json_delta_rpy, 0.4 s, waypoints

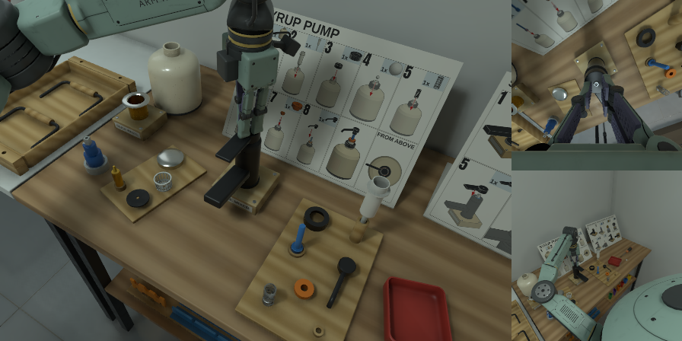R 775 -127 185, 0 0 -100, -38 -92 0, 16. Camera 384 -428 589, 56 39 -73, 62 -78 5

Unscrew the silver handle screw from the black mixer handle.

{"arm": {"rotation": {"roll": 0.0, "pitch": 0.0, "yaw": 0.3}, "grip": 0.00}}
